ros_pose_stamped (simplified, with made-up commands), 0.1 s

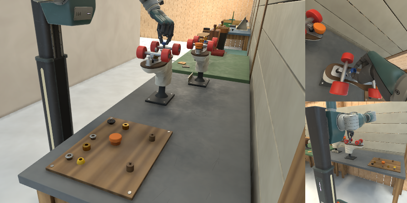R 481 105 1039, 0 -1 -100, 97 -22 0, 5, tips 15 33 124, 15 61 125, 7 45 63, -10 43 55, -22 42 51. Base. Camera 814 -921 1199, -32 86 -40, 93 36 5
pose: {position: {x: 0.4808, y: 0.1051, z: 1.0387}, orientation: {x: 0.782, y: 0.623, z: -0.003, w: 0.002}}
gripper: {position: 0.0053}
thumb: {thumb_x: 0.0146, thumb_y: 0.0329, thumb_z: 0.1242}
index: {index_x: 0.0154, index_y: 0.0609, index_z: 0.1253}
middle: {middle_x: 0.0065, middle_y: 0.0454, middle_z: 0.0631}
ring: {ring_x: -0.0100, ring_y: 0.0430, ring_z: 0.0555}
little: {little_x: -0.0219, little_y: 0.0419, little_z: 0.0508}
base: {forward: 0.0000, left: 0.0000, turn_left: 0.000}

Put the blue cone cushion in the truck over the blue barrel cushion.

pose: {position: {x: 0.4811, y: 0.1050, z: 1.0355}, orientation: {x: 0.782, y: 0.623, z: -0.003, w: 0.003}}
gripper: {position: 0.0000}
thumb: {thumb_x: 0.0161, thumb_y: 0.0437, thumb_z: 0.1212}
index: {index_x: 0.0170, index_y: 0.0499, index_z: 0.1220}
middle: {middle_x: 0.0065, middle_y: 0.0454, middle_z: 0.0630}
ring: {ring_x: -0.0101, ring_y: 0.0433, ring_z: 0.0553}
little: {little_x: -0.0213, little_y: 0.0412, little_z: 0.0510}
base: {forward: -0.0001, left: -0.0001, turn_left: 0.000}
